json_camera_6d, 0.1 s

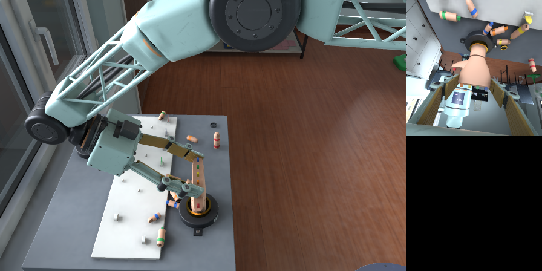R -24 92 791, 86 38 33, 1 -67 74, 96. Base. Camera 1544, 1 -74 -67
{"arm": {"position": [-0.024, 0.092, 0.791], "rotation": [-0.506, 0.639, 0.580, 0.008, -0.668, 0.744], "gripper": 0.096}, "base": [0.000, 0.000, 0.000]}

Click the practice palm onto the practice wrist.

{"arm": {"position": [-0.022, 0.098, 0.798], "rotation": [-0.513, 0.636, 0.577, 0.008, -0.668, 0.744], "gripper": 0.086}, "base": [0.000, 0.000, 0.000]}
